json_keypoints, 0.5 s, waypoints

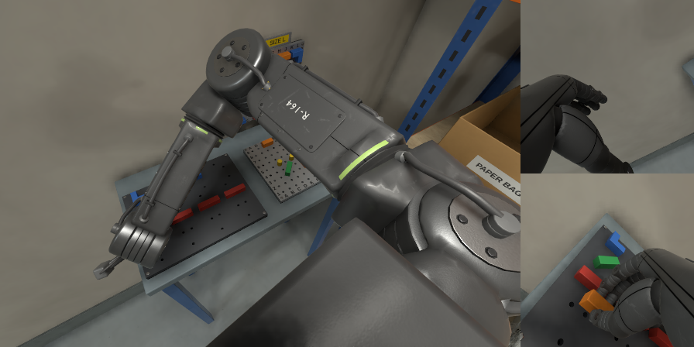R 437 3 939, 0 0 -100, 99 -14 0, 10, tips 13 28 104, 20 51 105, 6 50 105, -8 33 50, -18 33 45. L 460 222 1208, 0 0 -100, -100 0 0, 81, tips 13 10 103, 18 -89 104, 3 -90 105, -11 -90 102, -24 -88 86. Base. Head -38 53. Camera 112 -44 1480, 47 -38 -80, -62 -78 0
{"right": {"points": [437.5, 2.7, 1058.6, 422.4, 5.1, 938.6, 452.2, 0.9, 938.5], "thumb": [13.5, 27.9, 104.0], "index": [19.5, 50.8, 104.8], "middle": [5.7, 50.2, 105.4], "ring": [-8.0, 33.2, 50.1], "little": [-17.7, 33.1, 45.2]}, "left": {"points": [459.8, 222.0, 1328.4, 409.3, 221.9, 1208.5, 509.9, 221.9, 1208.4], "thumb": [12.6, 10.3, 103.3], "index": [17.7, -89.0, 104.3], "middle": [3.3, -89.5, 105.2], "ring": [-10.5, -90.1, 102.1], "little": [-23.7, -87.9, 85.7]}, "base": [0.0, 0.0, 0.000], "head": [-0.672, 0.924]}

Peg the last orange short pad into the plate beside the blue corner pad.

{"right": {"points": [419.0, -100.9, 1080.8, 408.8, -99.4, 960.8, 428.6, -102.2, 960.8], "thumb": [14.8, 43.5, 98.3], "index": [18.9, 43.1, 102.3], "middle": [4.7, 41.9, 101.3], "ring": [-8.0, 34.2, 47.8], "little": [-17.8, 34.1, 43.0]}, "left": {"points": [460.0, 221.7, 1328.4, 409.4, 221.6, 1208.6, 510.0, 221.6, 1208.3]}, "base": [-0.1, -0.1, 0.000]}
